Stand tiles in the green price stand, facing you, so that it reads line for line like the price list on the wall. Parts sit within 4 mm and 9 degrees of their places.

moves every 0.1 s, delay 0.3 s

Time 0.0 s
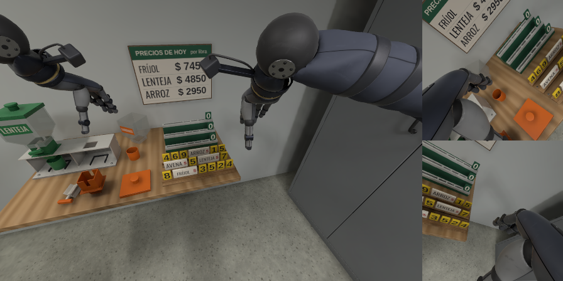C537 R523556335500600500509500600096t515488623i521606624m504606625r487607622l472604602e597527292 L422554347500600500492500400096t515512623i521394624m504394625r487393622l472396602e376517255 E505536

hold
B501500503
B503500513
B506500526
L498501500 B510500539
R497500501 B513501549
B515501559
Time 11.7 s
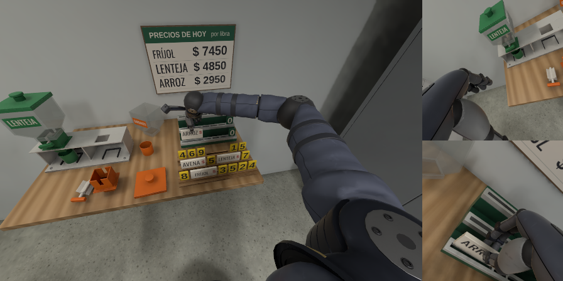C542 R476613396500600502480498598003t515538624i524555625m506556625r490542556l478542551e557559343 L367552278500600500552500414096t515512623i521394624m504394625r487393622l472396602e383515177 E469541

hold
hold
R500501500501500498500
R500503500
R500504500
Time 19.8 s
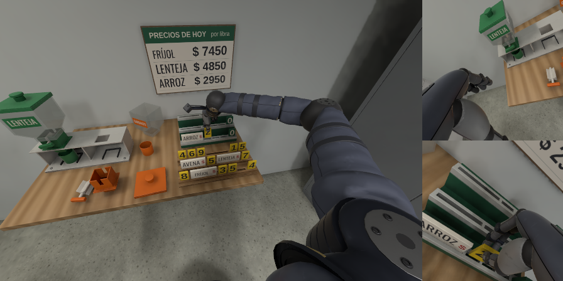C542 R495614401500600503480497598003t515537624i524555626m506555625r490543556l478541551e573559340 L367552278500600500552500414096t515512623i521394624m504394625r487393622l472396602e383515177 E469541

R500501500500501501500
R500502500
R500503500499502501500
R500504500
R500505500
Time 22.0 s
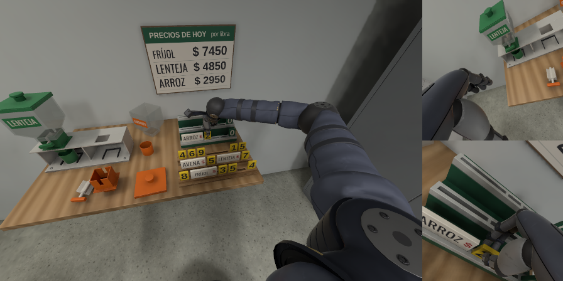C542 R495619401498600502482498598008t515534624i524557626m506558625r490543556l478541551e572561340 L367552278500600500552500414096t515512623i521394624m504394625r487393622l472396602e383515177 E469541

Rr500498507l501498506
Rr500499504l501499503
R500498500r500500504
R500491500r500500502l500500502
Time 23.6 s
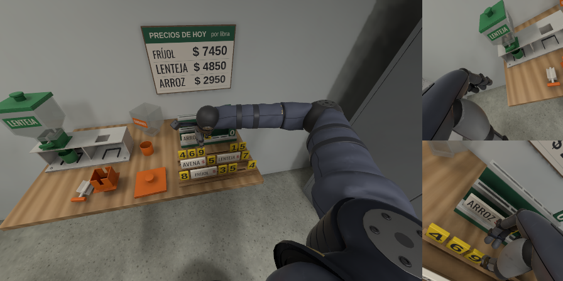C542 R488618375500600500480500598017t515531624i524563626m506563625r490540566l479539560e573561339 L367552278500600500552500414096t515512623i521394624m504394625r487393622l472396602e383515177 E469541

hold
hold
hold
Rt500505500i500494500m500495500
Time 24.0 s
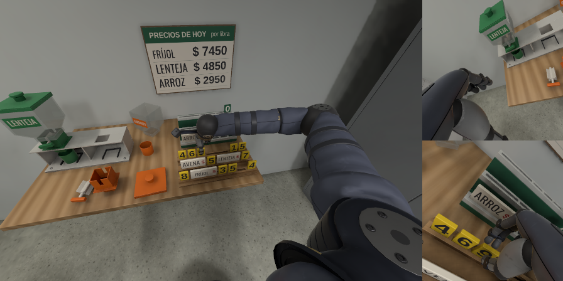C542 R488622374500600500479500598017t515531624i524563626m506563625r490540566l479539560e573562339 L367552278500600500552500414096t515512623i521394624m504394625r487393622l472396602e383515177 E469541

hold
Rt500505500i500493499m500495500
Rt500505500i500493499m500495500
Rt500503500i500494500m500495500
Rt500502500i500499500m500499500
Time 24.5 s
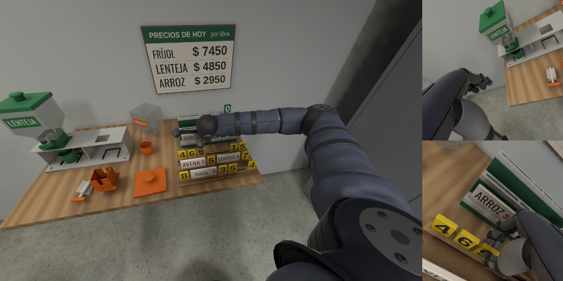C542 R488622374500600500479500598007t515535624i524557626m506558625r490540566l479539560e573562339 L367552278500600500552500414096t515512623i521394624m504394625r487393622l472396602e383515177 E469541

Rt501508497i499497498m500498498r500500499l500500499
Rt501515495i498495497m499496497r500500497l500500497
Rt502517493i498492496m499493496
Rt502516494r500500497l501500497
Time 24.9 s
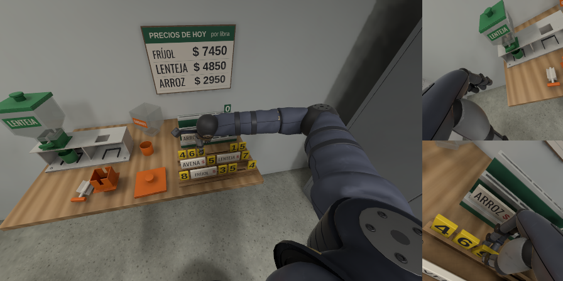C542 R488622374500600500479500598005t515536625i524555626m507556626r490540566l479539559e573562339 L367552278500600500552500414096t515512623i521394624m504394625r487393622l472396602e383515177 E469541

R500495500i498491497m500492497r500500497
R500488500r500500497l501501498
R500477501r500500497l500500498
R501465502
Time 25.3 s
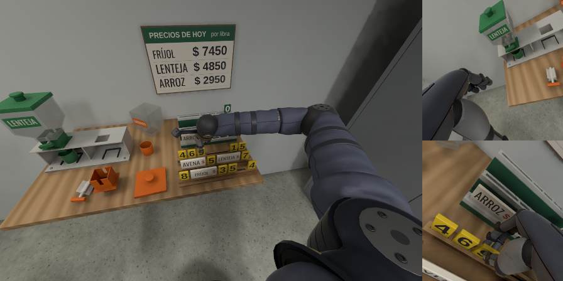C542 R488621374500600500479500598003t515537624i524555625m506556625r490540561l479539555e573562339 L367552278500600500552500414096t515512623i521394624m504394625r487393622l472396602e383515177 E469541

R506460508r500501497l500500498e506482498 Le500500499
R512462519501500500500e510482496
R519469530
R523478537r499501499l500501499
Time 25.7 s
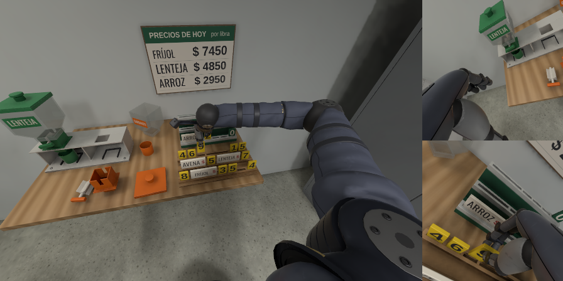C542 R489609376500600500479500598003t515537624i524555626m507556626r490540559l479540553e575557339 L367552278500600500552500414096t515512623i521394624m504394625r487393622l472396602e383515177 E469541

R525486541
R526491542501500500500
R523503536502500501500r500502499l500501499
R517521526
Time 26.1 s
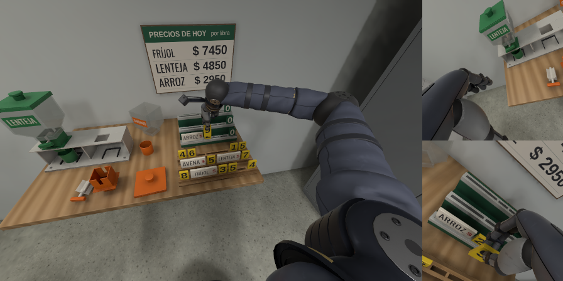C542 R499598393500600500479500598003t515537624i524555626m507555626r490541557l478541552e579553337 L367551278500600500552500414096t515512623i521394624m504394625r487393622l472396602e383515177 E469541

R509532515501500500500
R503533506
R500526501
R500518499
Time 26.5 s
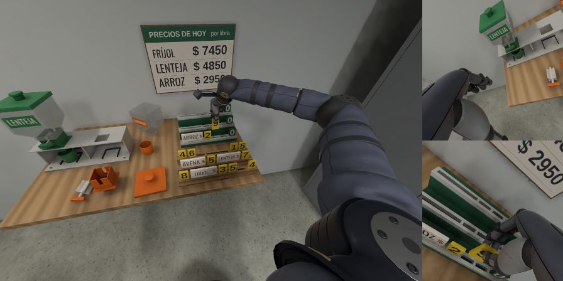C542 R505606403500600502479498598003t515537624i524555626m507556626r490543556l478542551e580556336 L367551278500600500552500414096t515512623i521394624m504394625r487393622l472396602e383515177 E469541

R500510499
R500505499
hold
hold
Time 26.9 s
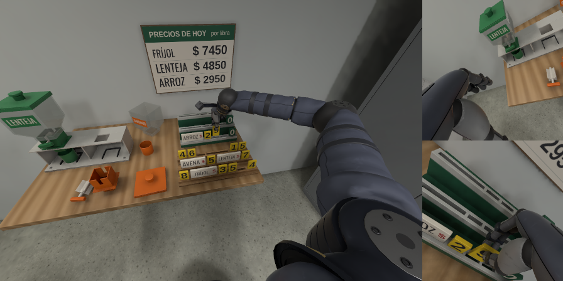C542 R505613403500600502479498598003t515537624i524555626m507556626r490543556l478542551e580559337 L367551278500600500552500414096t515512623i521394624m504394625r487393622l472396602e383515177 E469541

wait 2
R500501500500501499500
R500503501501502499500
R500504501
R500505500500500500500
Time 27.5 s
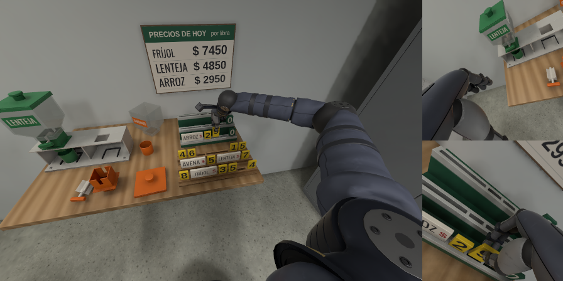C542 R505614403500600502480498598003t515537624i524555626m507556626r490543556l478542551e580559337 L367551278500600500552500414096t515512623i521394624m504394625r487393622l472396602e383515177 E469541

R501505499
R501506499
R500506500501500500500
R500506500
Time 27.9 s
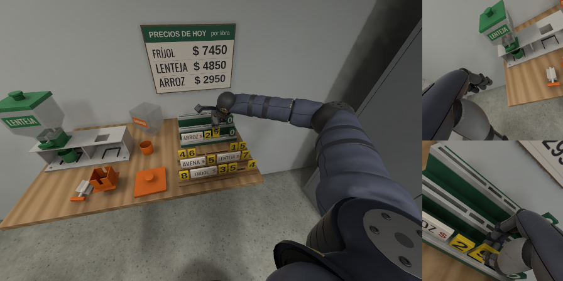C542 R505616403500600503481497598003t515537624i524555626m507556626r490543556l478542551e580560337 L367551278500600500552500414096t515512623i521394624m504394625r487393622l472396602e383515177 E469541

R500506499
R500504499
hold
R500500500
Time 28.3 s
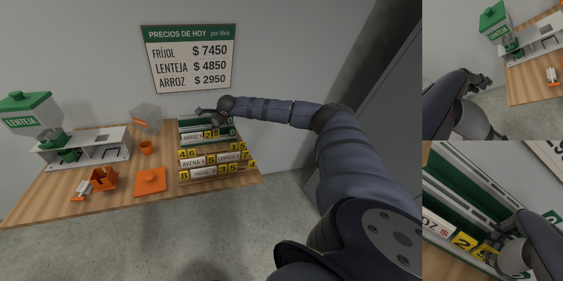C542 R505618403501600504481496598003t515537624i524555626m507556626r490543556l478542551e580560337 L367551278500600500552500414096t515512623i521394624m504394625r487393622l472396602e383515177 E469541

hold
hold
Rt501507498i499495498m499496498
Rt501500500i500499500m500499500
Rt500499500i500502500m500502500
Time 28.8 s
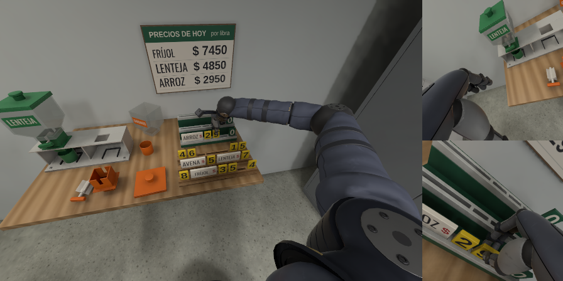C542 R505619403500600504481496598003t515537624i524555626m507555626r490543556l478542551e580561337 L367551278500600500552500414096t515512623i521394624m504394625r487393622l472396602e383515177 E469541

Rt500498500i500503500m500503500
Rt500497500i500504500m500504500
Rt500495500i500506500m500506500r500499502l500499501
Rt500497500r500497503l501497503
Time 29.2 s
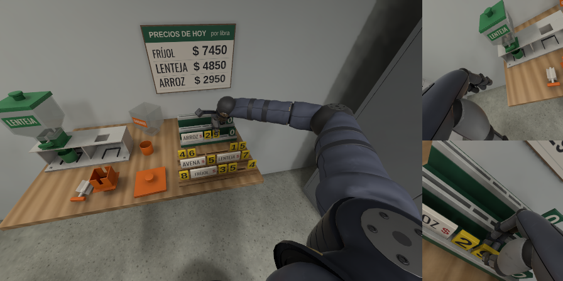C542 R505619403500600504481496598007t515535624i524557626m507557626r490543556l478542551e580561337 L367551278500600500552500414096t515512623i521394624m504394625r487393622l472396602e383515177 E469541

Rr500498506l501498505
Rr500499504
Rl500500502
R500496500r500500502l500500503
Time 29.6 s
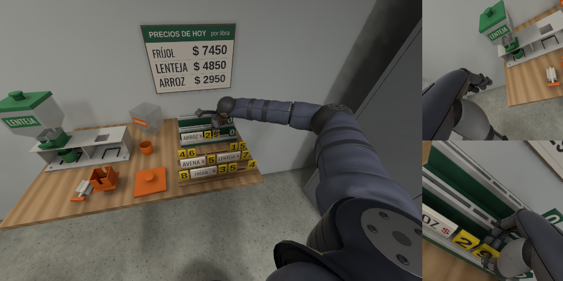C542 R505619403500600504481496598017t515531624i524563626m507563626r490540560l479539554e580561337 L367551278500600500552500414096t515512623i521394624m504394625r487393622l472396602e383515177 E469541

R500488500m500499500
R505480497r500500502
R514474491r500500502l501500502
R525476485r500500502e527489486
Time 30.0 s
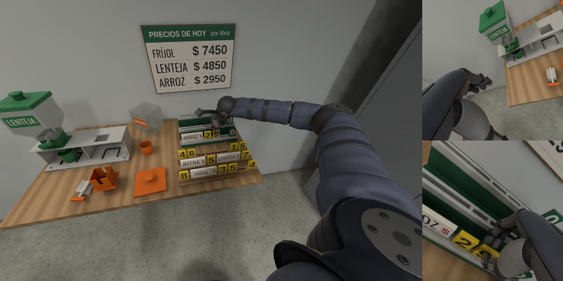C542 R505616403500600504481496598017t515531624i524563626m507563626r490540563l478539558e580560337 L367551278500600500552500414096t515512623i521394624m504394625r487393622l472396602e383515177 E469541

R535487479499500500500r500500502l500500501
R541498475498500500500
R543503474498499500500
R540506476498499501500
